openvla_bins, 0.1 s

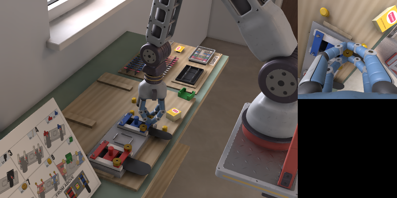R 5 61 1393, -7 83 56, 99 -1 13, 0, tips 19 -5 147, 18 5 146, -18 7 146, -18 -4 146. Camera 899, 6 -83 -56

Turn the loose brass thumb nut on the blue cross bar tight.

128 128 128 127 146 140 0 128 122 130 128 136 131 128 136 131 128 120 131
